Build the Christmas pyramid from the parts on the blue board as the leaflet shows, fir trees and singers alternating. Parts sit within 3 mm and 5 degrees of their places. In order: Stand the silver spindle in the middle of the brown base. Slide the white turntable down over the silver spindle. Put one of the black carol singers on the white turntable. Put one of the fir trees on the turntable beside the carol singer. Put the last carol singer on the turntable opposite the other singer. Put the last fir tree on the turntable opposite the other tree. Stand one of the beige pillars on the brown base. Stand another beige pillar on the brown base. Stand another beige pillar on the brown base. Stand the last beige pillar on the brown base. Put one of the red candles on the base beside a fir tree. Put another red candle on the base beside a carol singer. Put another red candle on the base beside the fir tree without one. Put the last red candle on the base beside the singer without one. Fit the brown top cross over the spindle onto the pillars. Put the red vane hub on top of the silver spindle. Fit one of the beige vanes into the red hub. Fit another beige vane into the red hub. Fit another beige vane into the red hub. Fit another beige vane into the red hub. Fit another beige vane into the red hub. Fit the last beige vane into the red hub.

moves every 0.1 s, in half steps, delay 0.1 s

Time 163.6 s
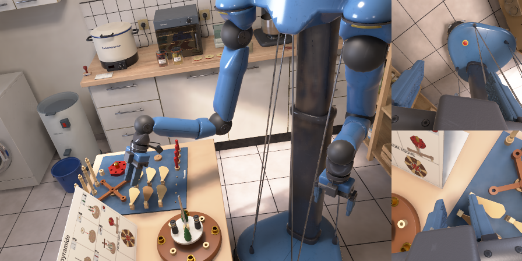C535 R402714472462585465433501574035e496692521 L582727431500600500424500565094e625685497

R406490534504512495500
R406490534504510495500
R406488534504510495500
R406488534504512495500
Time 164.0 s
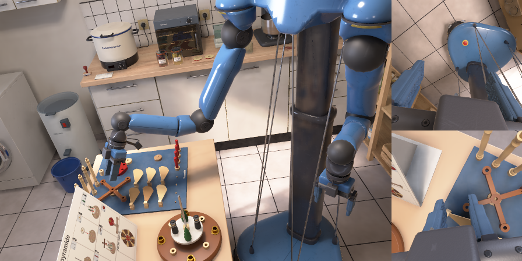C535 R381712480463588470439501580035e479684519 L582727431500600500424500565094e625685497

R406490534504512495500
R408490533504510495500
R416488530504510495500
R437490522503508497500
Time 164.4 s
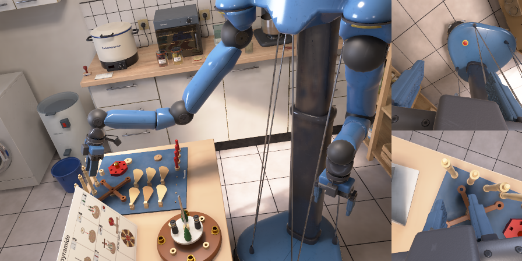C535 R360710487465590476446501584035e460672518 L582727431500600500424500565094e625685497

R459494514503506499500
R479498508
R495498502
hold
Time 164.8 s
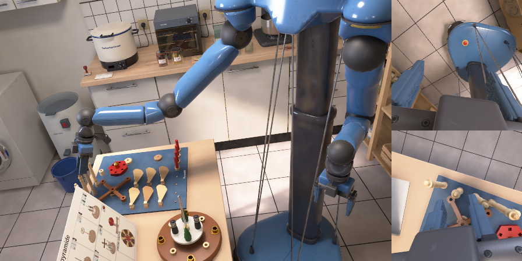C535 R352709490465591479449501586035e451662518 L582727431500600500424500565094e625685497

hold
R495514496
R491530491
R487536490503500499500
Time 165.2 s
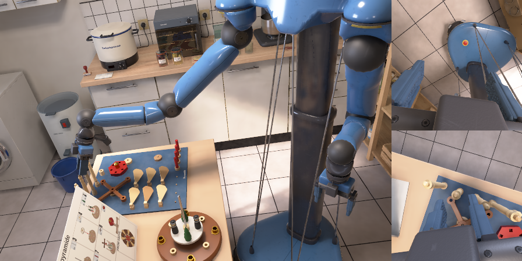C535 R352711489465591479449501586035e451662518 L582727431500600500424500565094e625685497

R485536489
R486534492
R492526494
R496512498
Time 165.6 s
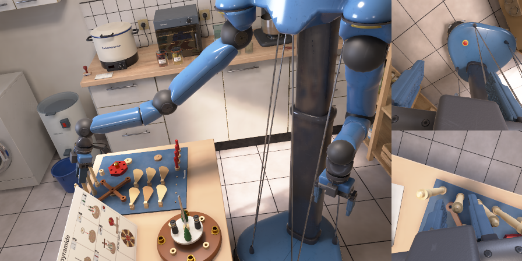C535 R349719487466592480449500586035e447656516 L582727431500600500424500565094e625685497

R498502499
R500500500
R500500500500500500465
hold
hold
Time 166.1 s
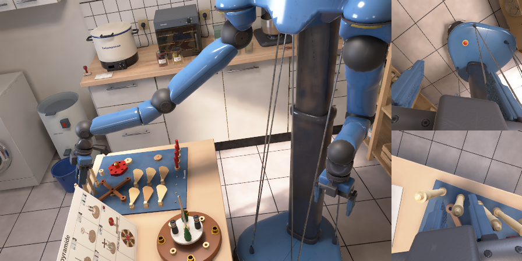C535 R348720487465592480449500586035e446655516 L582727431500600500424500565094e625685497

hold
hold
hold
hold
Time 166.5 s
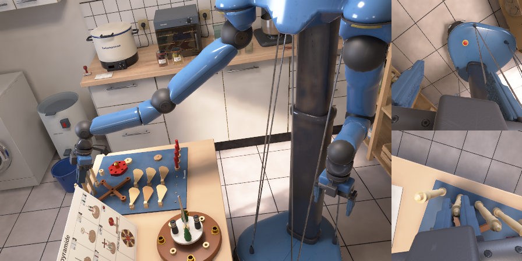C535 R348720487465592480449500586014e446655516 L582727431500600500424500565094e625685497

hold
R500482500
R502462501
R509444504
R519434506
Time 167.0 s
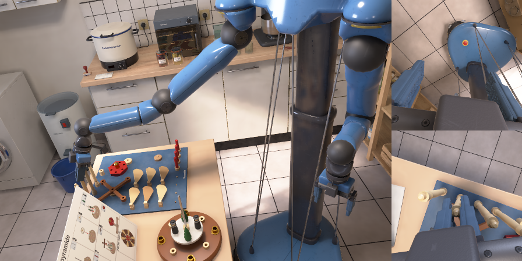C535 R348716487465592480449500586014e447656516 L582727431500600500424500565094e625685497

R531438499500498500500
R544452485
R558468463500498500500
R570478442500496500500
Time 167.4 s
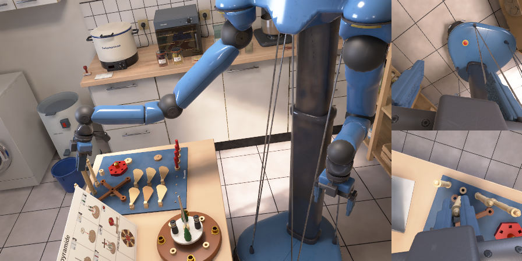C535 R355703487465592480449500586014e452663516 L582727431500600500424500565094e625685497

R575482435
R578482434
R578482434498498499500
R577482436498496499500
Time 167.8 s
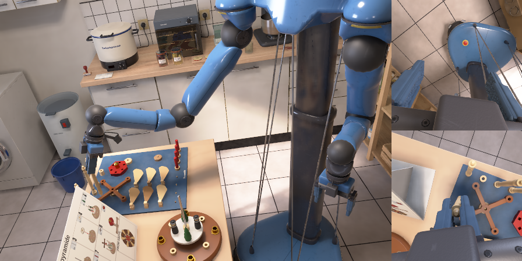C535 R371698473465591479447499585014e462672511 L582727431500600500424500565094e625685497

R578484434
R578486434501498498500
R578492434501496498500
R580498435
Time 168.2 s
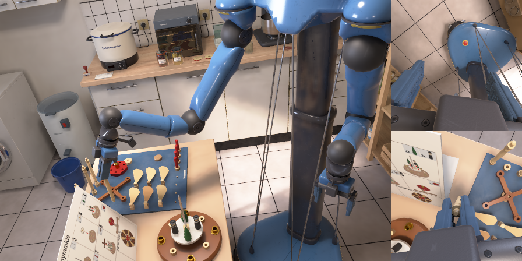C535 R388695459466591478446500584014e471677505 L582727431500600500424500565094e625685497

R579506437500498500500
R577514436500498500500
R576524438500496500500
R574528437
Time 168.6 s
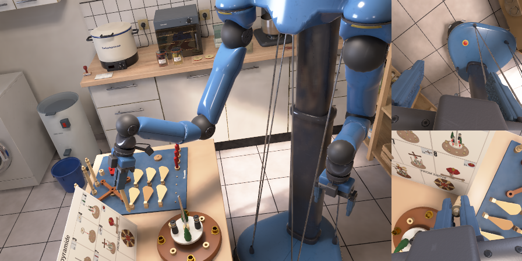C535 R406696445466592478444499583014e481681501 L582727431500600500424500565094e625685497

R574530437
R574530439498498499500
R575532440499496497500
R574530439
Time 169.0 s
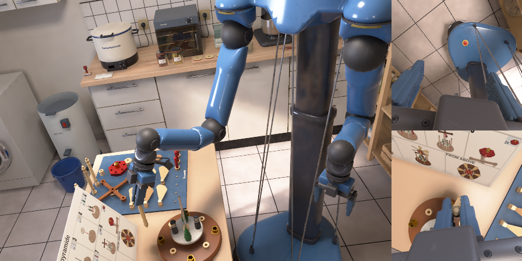C535 R423703431467591477443500582014e490684498 L582727431500600500424500565094e625685497

R570530442500498500500
R566526446500496500500
R552520458
R535514472
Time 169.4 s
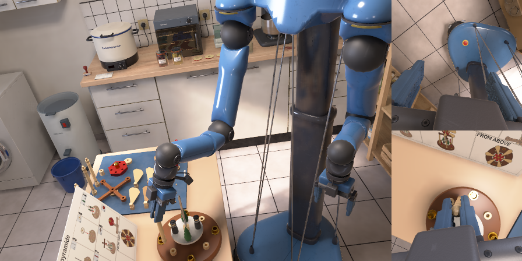C535 R438709418468592477441500581014e497684495 L582727431500600500424500565094e625685497

R517506488
R503500497
hold
hold
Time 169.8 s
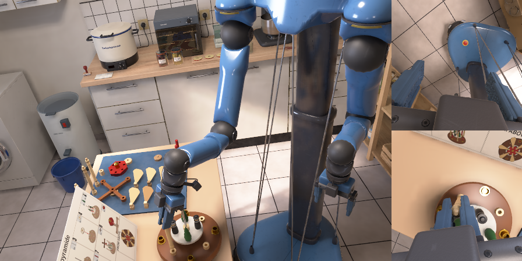C535 R443711414468592476440500580014e499684493 L582727431500600500424500565094e625685497

R499506502
R501512503
R501516503
R500516500
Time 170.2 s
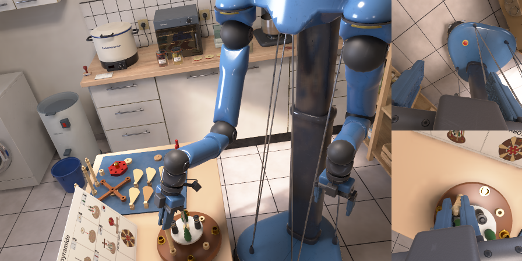C535 R443712414468592476440500580014e499685494 L582727431500600500424500565094e625685497

R500516500
R500518500
hold
hold
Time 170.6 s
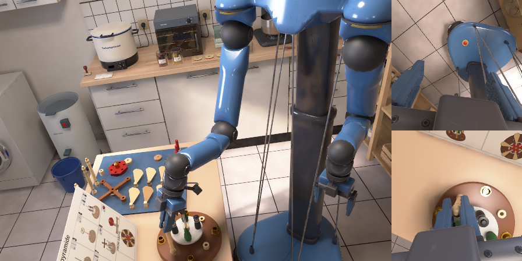C535 R443716414468592476440500580014e499685495 L582727431500600500424500565094e625685497

hold
hold
R499502502500500500512
hold
hold
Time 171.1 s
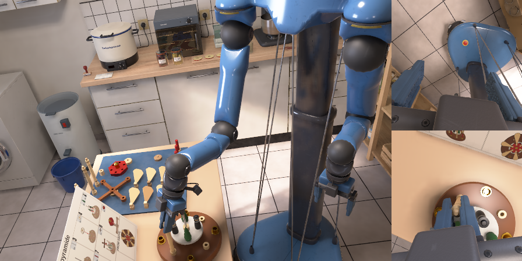C535 R443716414468592476440500580014e500685495 L582727431500600500424500565094e625685497

R500502500
hold
R500500500
hold
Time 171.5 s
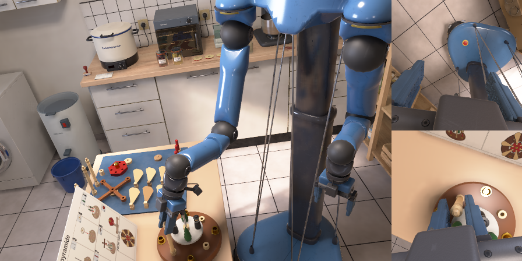C535 R443717414468592476440500580026e500685495 L582727431500600500424500565094e625685497

hold
hold
hold
hold
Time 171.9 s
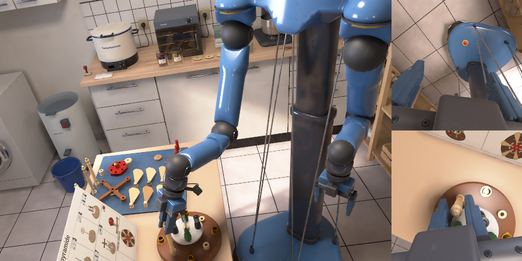C535 R443717414468592476440500580026e500685495 L582727431500600500424500565094e625685497

R505484504
R512468508
R515460511
R512458512500500500508
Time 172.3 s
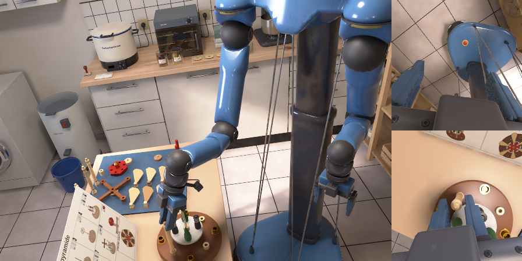C535 R445712415468592476440500580026e500685495 L582727431500600500424500565094e625685497

R505464513
R494472519500502500500
R473480532501504498500
R454484543501506498500
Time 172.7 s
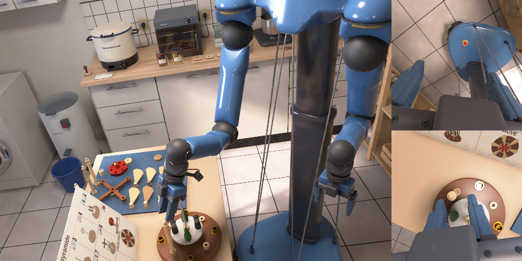C535 R444705419468592476441500581034e500686496 L582727431500600500424500565094e625685497

R439482554501506498500
R427480564501508498500
R423478568501508498500
R423478569503508499500
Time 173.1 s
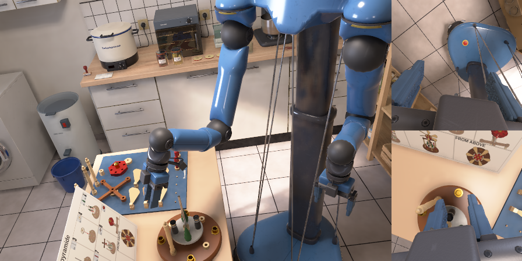C535 R430701432468592478446501584034e494685498 L582727431500600500424500565094e625685497

R423478568503510499500
R424478567501510498500
R426482567501508498500
R423484568503508499500
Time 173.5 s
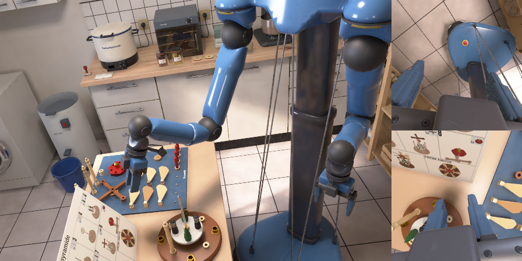C535 R413696447468593481451501587034e486683501 L582727431500600500424500565094e625685497

R423490568503510499500
R423496568501510498500
R423506568501508498500
R423512568503508499500
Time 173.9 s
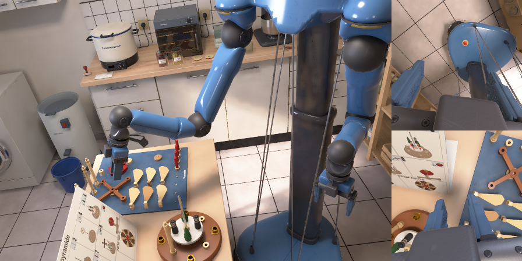C535 R396695463468594484457501590034e476680505 L582727431500600500424500565094e625685497

R426520567503508499500
R426524567501508498500
R424524567501510498500
R426524567500510500500
